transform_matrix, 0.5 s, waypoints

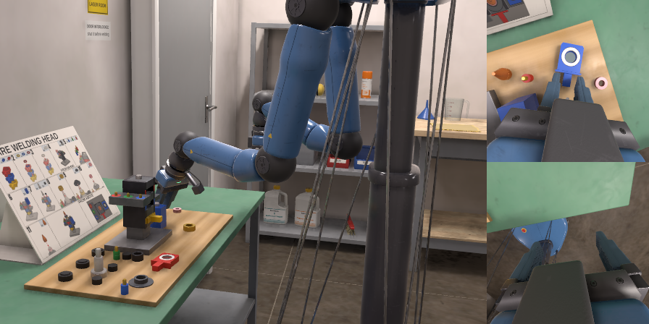R 292 -325 970, 0 0 -100, 0 -100 0, 94. L 529 -41 913, 44 -24 -87, -47 -88 0, 28. Base. Camera -88 1485 1395, 23 -95 -21, -97 -24 3
right matrix: 1.000 0.001 0.003 0.292 0.001 -1.000 -0.001 -0.325 0.003 0.001 -1.000 0.970; gripper: 0.094
left matrix: 0.762 -0.474 0.440 0.529 -0.410 -0.880 -0.239 -0.041 0.501 0.002 -0.865 0.913; gripper: 0.028
base: 0.000 0.000 0.000

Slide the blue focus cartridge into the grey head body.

left matrix: 0.763 -0.475 0.439 0.528 -0.411 -0.880 -0.238 -0.042 0.500 0.001 -0.866 0.891
